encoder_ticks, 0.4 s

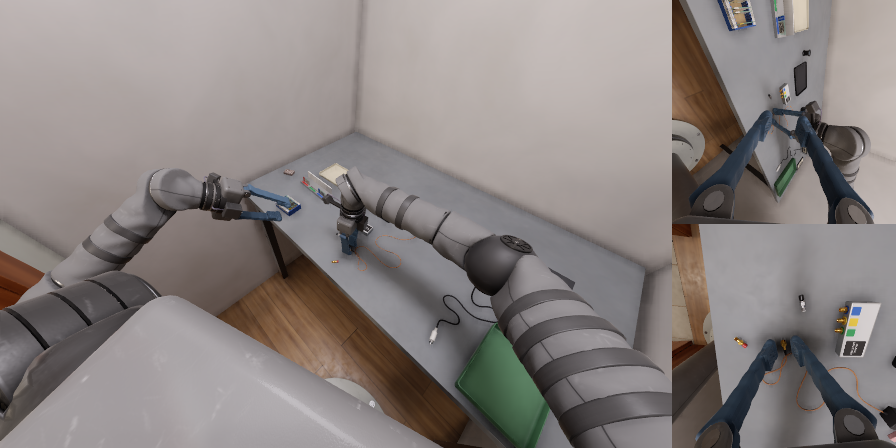R joints 72 -13 -90 57 -138 102 -45, 506 178 21, 0 0 -100, 100 -9 0, 22. L joints -30 52 37 132 -114 72 39, 426 360 188, 64 -50 -58, 38 -45 81, 38. Camera 91 33 624, 60 28 -75, 42 -91 0
2872,1894,1028,2697,473,3208,1535,22,1707,2642,2474,3549,757,2867,2497,38

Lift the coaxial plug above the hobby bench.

2864,1899,1025,2701,470,3198,1541,22,1708,2642,2474,3549,757,2867,2496,38
